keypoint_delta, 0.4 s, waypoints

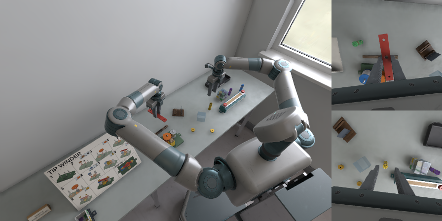R 330 905 911, 0 100 0, 78 0 63, 48. L -66 923 725, 0 100 0, 63 0 78, 25. Base. Camera 1077, -1 77 63, 100 1 0

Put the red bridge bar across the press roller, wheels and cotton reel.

L513499468508501476494501520 B500500500
